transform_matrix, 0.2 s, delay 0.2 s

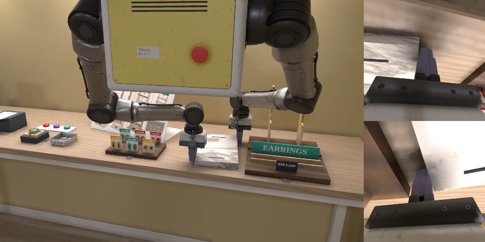R 557 -142 4, 0 -2 -100, 2 100 -3, 0. L 321 23 7, 0 1 -100, 1 100 1, 0. Base. Camera -703 -172 508, 92 21 -32, 23 -97 0
right matrix: -1.000 0.023 -0.005 0.557 0.023 0.999 -0.025 -0.142 0.004 -0.025 -1.000 0.004; gripper: 0.000
left matrix: -1.000 0.014 0.001 0.321 0.014 1.000 0.013 0.023 -0.001 0.013 -1.000 0.007; gripper: 0.000
base: 0.000 0.000 0.000

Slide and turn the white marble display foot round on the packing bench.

right matrix: -1.000 0.030 -0.001 0.557 0.030 1.000 -0.004 -0.120 0.001 -0.004 -1.000 0.004
left matrix: -1.000 0.024 -0.002 0.316 0.024 1.000 0.004 0.021 0.002 0.004 -1.000 0.008
